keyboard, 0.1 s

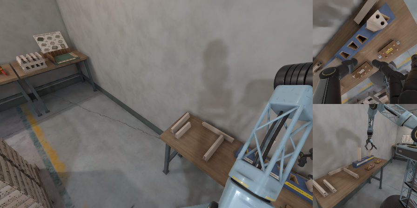R 818 770 369, 1 100 2, 3 2 -100, 40, tips 0 -33 176, 30 124 157, 0 31 178, -30 125 157. Base. Camera 1021, 0 64 77, 100 0 0

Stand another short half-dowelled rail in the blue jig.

> a27 f10 w10 i1 q8 l1
